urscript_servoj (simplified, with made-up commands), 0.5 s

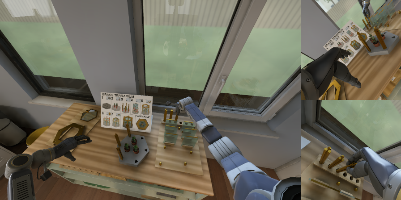R joints 24 53 -49 44 20 -52 29, 697 -277 146, 0 1 -100, 97 -26 0, 4, tips 15 36 124, 24 54 126, 5 57 125, -10 40 63, -21 39 56. L joints 86 23 -51 83 72 -82 -75, 446 354 174, 26 -22 -94, -72 60 -34, 96, tips 15 12 123, 21 -106 124, 4 -106 125, -13 -107 122, -28 -104 102. Torso joints 733. Base. Camera 118 -7 803, 75 -7 -66, -9 -100 0
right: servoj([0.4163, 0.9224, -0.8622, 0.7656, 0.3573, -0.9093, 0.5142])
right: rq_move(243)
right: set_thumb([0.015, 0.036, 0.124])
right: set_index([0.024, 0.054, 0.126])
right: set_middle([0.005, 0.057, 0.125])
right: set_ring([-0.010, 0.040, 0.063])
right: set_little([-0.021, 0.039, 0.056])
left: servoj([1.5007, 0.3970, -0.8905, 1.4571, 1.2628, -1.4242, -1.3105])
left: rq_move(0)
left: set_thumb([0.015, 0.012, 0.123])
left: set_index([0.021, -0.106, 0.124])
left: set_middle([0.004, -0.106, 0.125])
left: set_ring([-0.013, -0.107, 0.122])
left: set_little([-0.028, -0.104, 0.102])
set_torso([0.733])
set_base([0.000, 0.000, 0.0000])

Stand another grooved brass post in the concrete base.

right: servoj([0.4222, 0.9273, -0.8589, 0.7906, 0.3576, -0.9357, 0.5135])
right: rq_move(255)
right: set_thumb([0.017, 0.048, 0.120])
right: set_index([0.022, 0.046, 0.123])
right: set_middle([0.006, 0.051, 0.122])
right: set_ring([-0.009, 0.041, 0.057])
right: set_little([-0.021, 0.040, 0.052])
left: servoj([1.5016, 0.3964, -0.8905, 1.4578, 1.2627, -1.4249, -1.3110])
